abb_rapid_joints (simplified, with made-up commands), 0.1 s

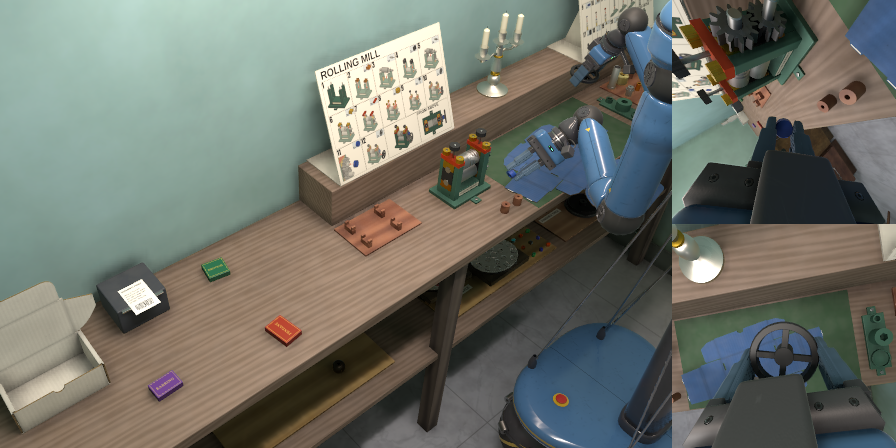R joints 5 8 127 1 -110 -5, 509 -250 212, 42 -2 -91, 0 -100 2, 80. L joints -40 -4 108 -56 -111 -36, 410 166 119, 34 73 -59, -70 -22 -68, 23. Torso joints 757. Base. Camera -394 1460 1224, 57 -48 -67, -64 -77 1
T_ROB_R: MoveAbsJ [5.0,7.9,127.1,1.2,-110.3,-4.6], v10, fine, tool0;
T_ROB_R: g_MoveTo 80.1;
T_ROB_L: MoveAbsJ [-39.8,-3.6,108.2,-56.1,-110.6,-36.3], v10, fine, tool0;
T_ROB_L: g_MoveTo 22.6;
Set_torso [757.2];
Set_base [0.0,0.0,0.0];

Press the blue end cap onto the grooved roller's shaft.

T_ROB_R: MoveAbsJ [4.7,7.9,127.2,1.0,-110.3,-4.4], v200, fine, tool0;
T_ROB_R: g_MoveTo 70.2;
T_ROB_L: MoveAbsJ [-39.6,-3.7,108.3,-56.1,-110.4,-36.4], v200, fine, tool0;
T_ROB_L: g_MoveTo 0.0;
Set_base [1.6,-31.9,0.0];
